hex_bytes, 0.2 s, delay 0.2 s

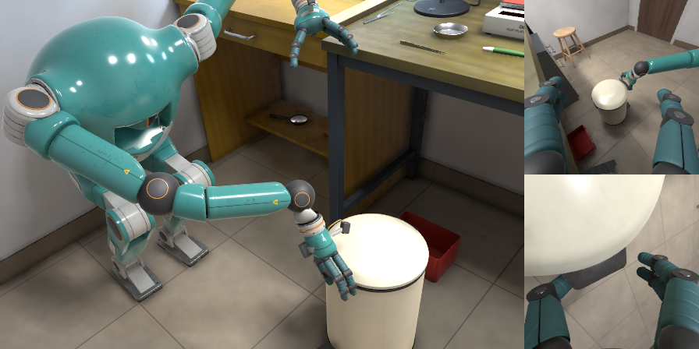R 91 857 717, 32 88 -34, 37 -45 -81, 73, tips 0 -46 146, 12 44 147, -12 44 147. L 105 449 1087, 16 44 -89, -98 14 -11, 126, tips 0 75 145, 12 -74 147, -12 -74 147. Camera 1204, -6 59 81, 100 10 0

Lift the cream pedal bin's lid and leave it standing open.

8778D96707D08CA8066BF800800800800800800800800800800800800800800800000800800800800800800800800800
